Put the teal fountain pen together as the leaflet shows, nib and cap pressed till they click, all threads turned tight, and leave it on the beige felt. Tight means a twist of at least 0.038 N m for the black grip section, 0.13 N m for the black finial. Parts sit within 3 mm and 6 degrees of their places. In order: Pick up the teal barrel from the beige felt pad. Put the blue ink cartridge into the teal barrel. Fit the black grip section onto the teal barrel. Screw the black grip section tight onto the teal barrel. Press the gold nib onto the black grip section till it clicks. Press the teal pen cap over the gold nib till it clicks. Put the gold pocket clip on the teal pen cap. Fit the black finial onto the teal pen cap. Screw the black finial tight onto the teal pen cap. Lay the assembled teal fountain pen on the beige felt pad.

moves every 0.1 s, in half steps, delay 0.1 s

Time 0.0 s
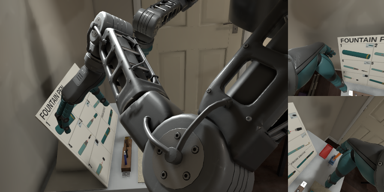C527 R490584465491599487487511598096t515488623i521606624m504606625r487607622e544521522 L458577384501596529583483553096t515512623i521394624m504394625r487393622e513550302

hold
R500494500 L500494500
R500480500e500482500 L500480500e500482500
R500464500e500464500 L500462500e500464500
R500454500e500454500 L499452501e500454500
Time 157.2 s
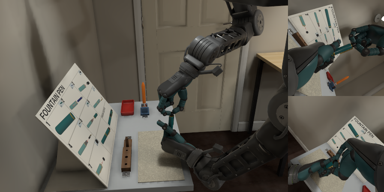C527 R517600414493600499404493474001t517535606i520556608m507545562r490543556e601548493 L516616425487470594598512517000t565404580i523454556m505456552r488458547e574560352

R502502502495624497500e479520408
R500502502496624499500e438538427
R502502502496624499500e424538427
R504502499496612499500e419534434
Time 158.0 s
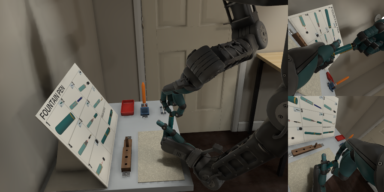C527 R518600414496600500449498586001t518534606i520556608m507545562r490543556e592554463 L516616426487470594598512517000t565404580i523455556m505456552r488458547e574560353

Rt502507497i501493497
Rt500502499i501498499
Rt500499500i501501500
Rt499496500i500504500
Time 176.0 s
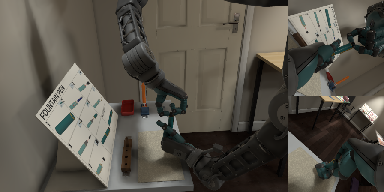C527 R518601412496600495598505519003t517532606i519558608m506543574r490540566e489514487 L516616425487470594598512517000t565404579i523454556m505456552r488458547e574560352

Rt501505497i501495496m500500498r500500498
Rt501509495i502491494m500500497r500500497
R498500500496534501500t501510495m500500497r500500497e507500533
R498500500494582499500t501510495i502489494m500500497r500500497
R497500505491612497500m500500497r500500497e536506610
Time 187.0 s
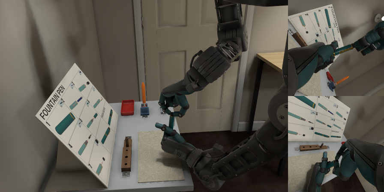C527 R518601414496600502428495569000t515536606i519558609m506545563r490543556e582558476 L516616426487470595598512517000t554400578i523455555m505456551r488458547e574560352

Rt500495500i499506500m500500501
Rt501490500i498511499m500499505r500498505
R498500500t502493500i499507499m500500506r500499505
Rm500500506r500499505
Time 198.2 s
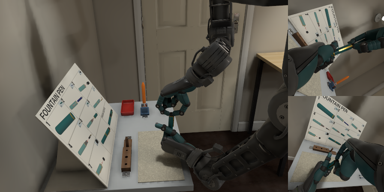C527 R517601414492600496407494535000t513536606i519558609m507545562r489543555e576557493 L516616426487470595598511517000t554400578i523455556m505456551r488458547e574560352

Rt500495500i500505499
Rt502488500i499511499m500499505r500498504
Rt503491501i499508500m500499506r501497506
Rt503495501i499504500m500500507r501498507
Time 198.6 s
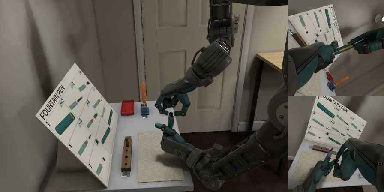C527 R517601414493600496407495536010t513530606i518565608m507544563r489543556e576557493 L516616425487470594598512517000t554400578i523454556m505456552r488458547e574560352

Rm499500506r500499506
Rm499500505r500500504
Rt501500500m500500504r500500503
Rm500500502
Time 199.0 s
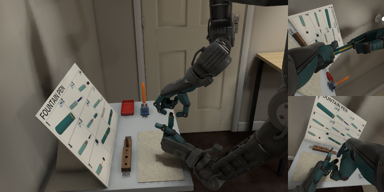C527 R517601414493600496407495536016t516525607i517569608m506544571r490540564e576557493 L516616425487470594598512517000t554400578i523454556m505456552r488458547e574560352

hold
R500498500500498500500t500498500i500502500
R500492500506492501500
R498486500512482500500t500499500
R498486498524468500500
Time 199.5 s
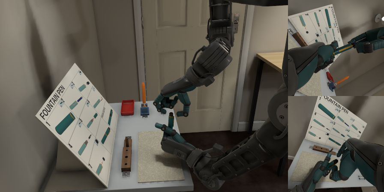C527 R517600414493600499405493532019t517523607i517570608m506544574r490540566e576557493 L516616426487470594598512517000t554400578i523454556m505456552r488458547e574560352

R499490496535454503500
R499494496541446504500e453504512
R500496498543444501500
R498496500543444501500
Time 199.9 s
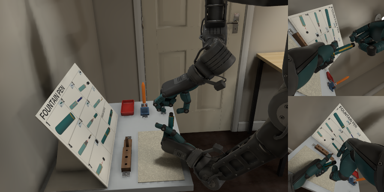C527 R517598414488597521401488496019t517523607i517571608m506544574r490540566e569558494 L516616425487470594598512517000t554400578i523454556m505456552r488458547e574560352

R502496498541446502500
R502498498539446504500
R502500500540446508500e458494517
R502500500535448515500
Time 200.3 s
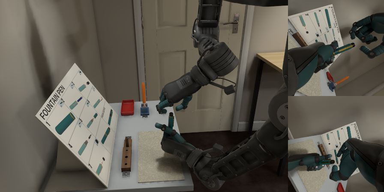C527 R516597415473587541411493455019t517523607i517571608m506544574r490540566e561558497 L516616425487470594598512517000t554400578i523454556m505456552r488458547e574560352

R504502497530452522500
R504504499523458529500
R504506499518460534500
R504506499516460534500
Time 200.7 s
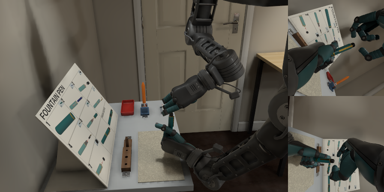C527 R516597414448573544430492429019t517523607i517571608m506544574r490540566e554556502 L516616425487470594598512517000t554400578i523454556m505456552r488458547e574560352

R504508499516460534500e470486525
R502508500514462536500e467484523
R500508502514462536500e469484523
R502508502516462536500e471482523
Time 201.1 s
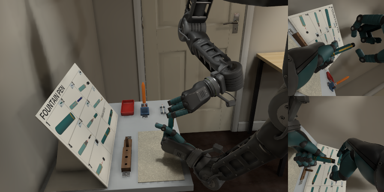C527 R516598414418548530459486410019t517523607i517571608m506544574r490540566e548553507 L516616425487470594598512517000t554400578i523454556m505456552r488458547e574560352

R500508502516460536500
R500508500514460534500
R498510502514462534500
R498510502514462534500
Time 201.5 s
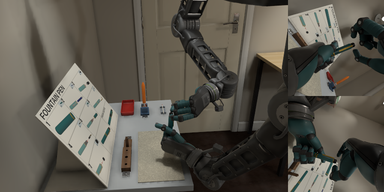C527 R515598413403522508490490401019t517523607i517571608m506544574r490540566e542549512 L516616426487470594598512517000t554400578i523454556m505456552r488458547e574560352

R496510503514464534500
R496512503510472527500
R498516500506482515500
R500512498503492506500
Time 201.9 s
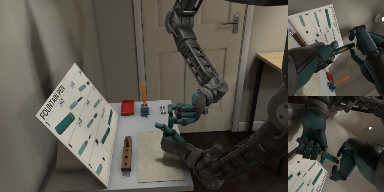C527 R515600413401501486514499401019t517523607i517571608m506544574r490540566e536546514 L516616426487470594598512517000t554400578i523454556m505456552r488458547e574560352

R498504500502498502500
hold
hold
R500506500t500502500i500499500
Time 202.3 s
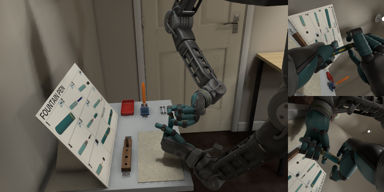C527 R514601413401500484516500401019t517523607i517571608m506544574r490540566e535545514 L516616426487470594598512517000t554400578i523454556m505456552r488458547e574560352

R500512502t500503499i500497499r500500499
Rt500505500i500495500r500499500
R500504500i500495500r500500501
Ri501495500r500500501
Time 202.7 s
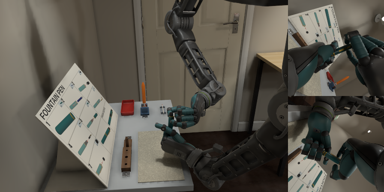C527 R515602413401500484516500401013t517527606i517567608m506544574r490540566e536546514 L516616425487470594598512517000t554400578i523454556m505456552r488458547e574560352

Ri501495500
Rt501502500i501495500
Rt500502500i500495500
Rt500503500i500495500
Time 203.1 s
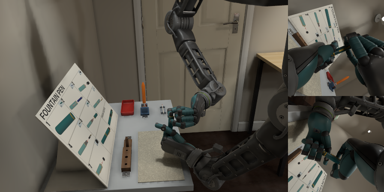C527 R514603413401500484516500401008t517530607i518561608m506544574r490540566e536546513 L516616425487470594598512517000t554400578i523454556m505456552r488458547e574560352

Rt500503500i500499500
Rt500504500
Rt501501498i501496498r500500499
Rt501505496i502491495m500500497r500500497
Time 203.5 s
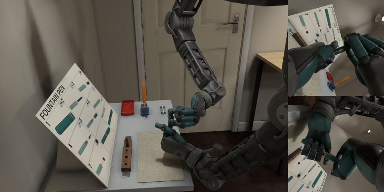C527 R514603413401500484516500401004t517533607i518560608m506544574r490540566e536546513 L516616426487470594598512517000t554400578i523454556m505456552r488458547e574560352

Rt501509494i502487493
Rt501510495i502489494m500500497r500500497
Rt501510496i502489495m500500497r500500497
Rm500500497r500500497
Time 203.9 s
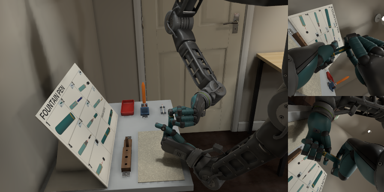C527 R514603413401500484516500401002t518534605i519558607m506544571r490540563e536546513 L516616426487470594598512517000t554400578i523454556m505456552r488458547e574560352

Rm500500497r500500497
Rm500500497r500501497
hold
Ri503488493m500500497r500501497 Li501498495m500497496r499497496
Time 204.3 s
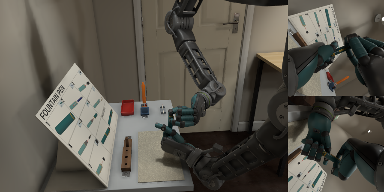C527 R515603413401500484516500401002t518534606i518558608m506544567r490541559e536546513 L516616426487470594598512517000t554400578i523454556m505456552r488458547e574560352

Lt503501500i500500503m500499504r500500505
Lt504501501i500495517m500497525r501499524
R499502504500500500500m500501498r500501499 Lt508503502i499488529m500488538r500488540
Lt507503501i500486528m500481535r500484534
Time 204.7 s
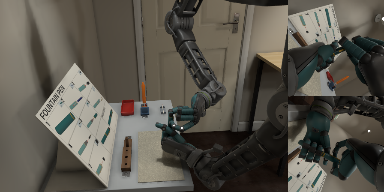C527 R514602413401500484516500401002t519534606i528557609m506544564r490542556e536546513 L516616426487469594598511517000t557401578i523454567m505457566r489459562e574560352

Lt506503501i499486517m502486518r498483520
Rt502508496 Li501488511r499487510
Li500491506m500499502r500492506
Rt503510495i493488492m500500501 Li501479513m500488512r500481513
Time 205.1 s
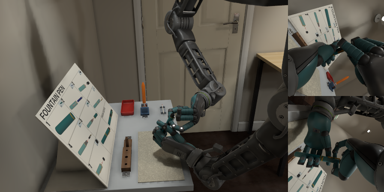C527 R514602413401500484516500401002t517534606i528556609m506545563r490542556e535546513 L516616426487470594598512517000t564404580i522439591m506441592r487441591e574560352

R500500500 Li502471512m499480516r499483511
Rt504510494i494488491r500501500 Li502476509m499482512r499489507
Li500496502m499486507r499496503
L500500498i499508499r500499502
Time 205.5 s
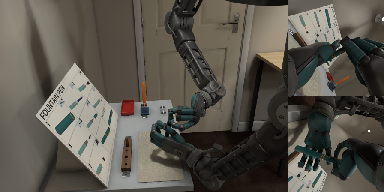C527 R514603413401500484516500401002t517534607i524557608m506545563r490543556e536546513 L516616425487470594598512517000t565405580i524409606m505421608r487422604e574560352

L500500488i499509499
L500500476
Rt504511494i497488492m500500499 L502502459i500502500
L503500445
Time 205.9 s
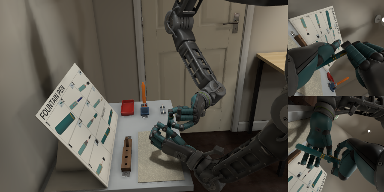C527 R514602413401500484516500401002t518534607i524557608m506545563r490543556e535546513 L516616423487470594598512517000t565405580i523419605m505416611r487421606e575560350

L510494425
Rt503511494i500489493 L515490417
L513492441
Ri502491495 L505496479
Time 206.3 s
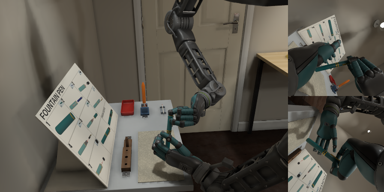C527 R515602413401500484516500401003t521533606i518557608m506545563r490543556e535546514 L518615407487470595598512517000t565405580i523419605m505416611r487421606e579559339

hold
hold
hold
hold
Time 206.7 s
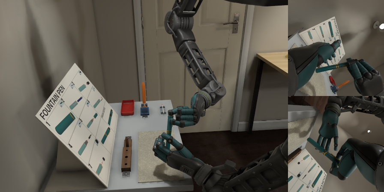C527 R514602413401500484516500401003t522533606i518557608m506545563r490543556e535546513 L518615406487470594598512517000t565405580i523419605m505416611r487421606e580558337

Rt500511495i502490494
R498500502500502498500 L503496493
R491500518492508489500 L515480465
R485498533483516480500e503492516 L528462435
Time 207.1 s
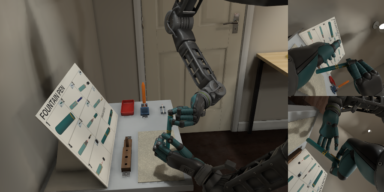C527 R514603414401501485515499401003t521533606i518557608m506545563r490543556e536546514 L518614405487470594598512517000t565405580i523419605m505416611r487421606e580558337

R485500533478522477500 L538452419
R486500525478524475500 L536452423
R489504518477524473500 L523468452
R490506516477526469500t499510495 L507488483
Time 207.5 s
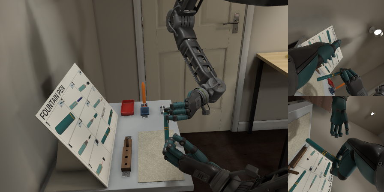C527 R511603420401517499498483402003t521533606i518557608m506545563r490543556e537545516 L526604390487471595598512517000t565405580i523419605m505416611r487421606e591551322

R490506516475528468500
R492506511473528468500
R493506507473528468500
R493508507473528468500
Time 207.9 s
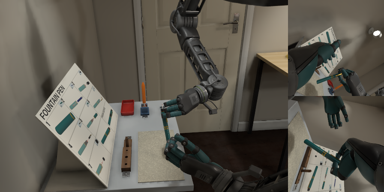C527 R509606423409541512473468409002t520534606i518557608m506545563r490543556e541546517 L526604389487470595598512517000t565405580i523419605m505416611r487421606e592550320

R491508509473528468500e508504499
R491508509473530468500
R491508509473530468500
R491512509472528466500
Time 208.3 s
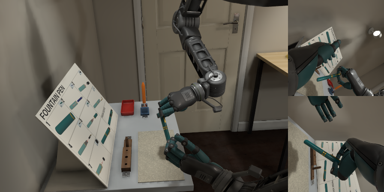C527 R508608426426564520447461425002t520534606i518557608m506545563r490543556e543547517 L526604389487470594598512517000t565405580i523419605m505416611r487421606e592550320

R489514510473528468500
R489516510473528468500
R493516507475526470500
R493518509475526472500
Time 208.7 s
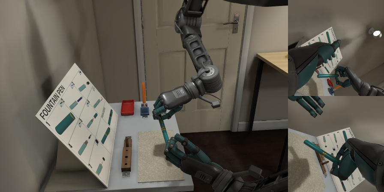C527 R507612428447583518424463446002t520534606i518557608m506545563r490543556e546547518 L526604389487470595598512517000t565405580i523419605m505416611r487421606e592550320

R493522507475524472500
R493526507477524471500e496496503
R493534507477524473500
R493540505477522473500
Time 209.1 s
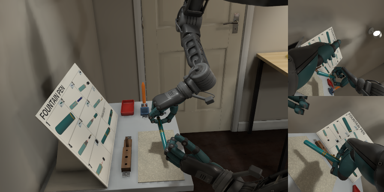C527 R507617429466593512411472464002t519534606i518557608m506545563r490543556e547546518 L526604389487470595598512517000t565405580i523419605m505416611r487421606e592550320

R495544505477522473500
R495546505477524473500
R495546505477524473500
R495546505480522475500
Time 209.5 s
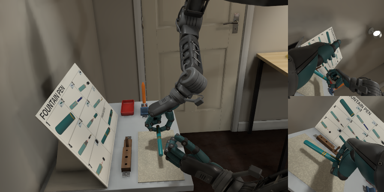C527 R506627429488599498402488486002t519534606i518557608m506545563r490543556e547547518 L526604389487470594598512517000t565405580i523419605m505416611r487421606e592550320

R497546505485516480500
R498544502488510488500e496506490
R500538502493506493500
R498530502
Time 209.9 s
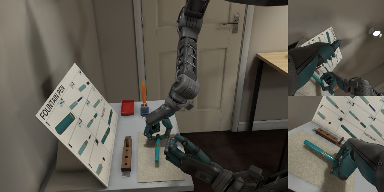C527 R506637430500599488400499498002t519534606i518557608m506545563r490543556e548548517 L526604389487470594598512517000t565405580i523419605m505416611r487421606e592550320

R500522500
R500516500t499510495i502489493
R500508500
R500504500
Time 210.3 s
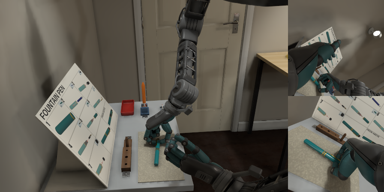C527 R506641430500599487400500498002t519534606i518557608m506545563r490543556e548549515 L526604389487470594598512517000t565405580i523419605m505416611r487421606e592550320

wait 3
Rt500505498i501494497
Rt499500500i500499500
Rt500498500i500502500
Rt500496500i499504500
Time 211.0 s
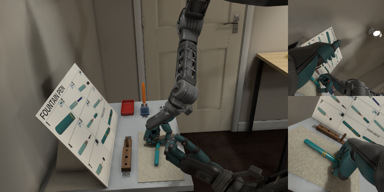C527 R506641429500599487400500498004t518533606i518558608m506545563r490543556e548549514 L526604389487470594598512517000t565405580i523419605m505416611r487421606e592550320

Rt500490500i499511499m500499503r500499502
Rt499488501i499512499m500499507r500498506
Rt499495500i499507500m500498507r500497507
Rt499500500m500500506r500498506
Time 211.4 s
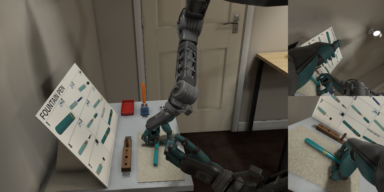C527 R506642430500599488400500498017t518524606i517568607m506544566r490542558e548549514 L526604389487470594598512517000t565405580i523419605m505416611r487421606e592550320

R500486500i500499500m500500505r500499504
R500464500
R505446503504496501500t498490504i498512505r500500502
R511436508511492502500t498485512i498520517m500500501e492480528
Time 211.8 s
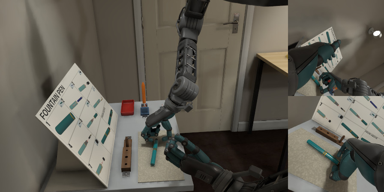C527 R506637430500599488400500498019t517523607i517570608m506543573r490540565e548548516 L526604389487470595598512517000t565405580i523419605m505416611r487421606e592550320

R518434513517484503500t499482516i499518516e488478528
R525436518525478504500t500488512e490480526
R532438521529474505500t500495505
R536440523529474505500t500498502
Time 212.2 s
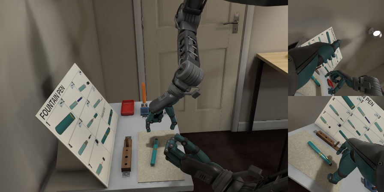C527 R510625433499600499401498487048t516504623i515591625m506543574r490540566e547544522 L526604389487470594598512517000t565405580i523419605m505416611r487421606e592550320

R536440523529474505500
R534442523529474505500
R527454518525480504500
R514478510512490502500
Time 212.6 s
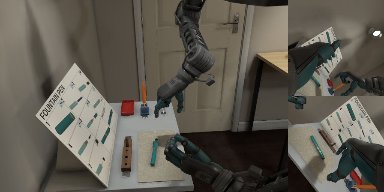C527 R518610439492597521406499466049t516503625i515591625m506543574r490540566e547541526 L526604389487470595598512517000t565405580i523419605m505416611r487421606e592550320

hold
hold
hold
hold
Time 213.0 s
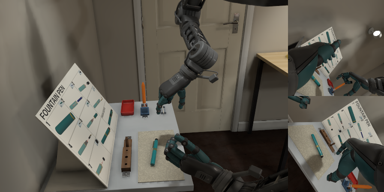C527 R519609440491597524407500464049t516503625i515591625m506543574r490540566e547540527 L526604389487470594598512517000t565405580i523419605m505416611r487421606e592550320

hold
hold
hold
hold
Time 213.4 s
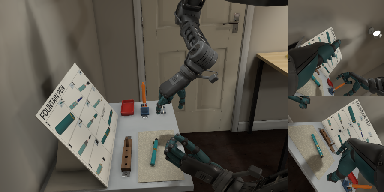C527 R519609440491597524407500464049t516503625i515591625m506543574r490540566e547540527 L526604389487470594598512517000t565405580i523419605m505416611r487421606e592550320

hold
hold
hold
hold
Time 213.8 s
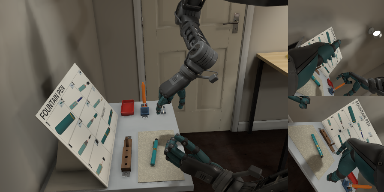C527 R519609440491597524407500464049t516503625i515591625m506543574r490540566e547540527 L526604389487470594598512517000t565405580i523419605m505416611r487421606e592550320

done
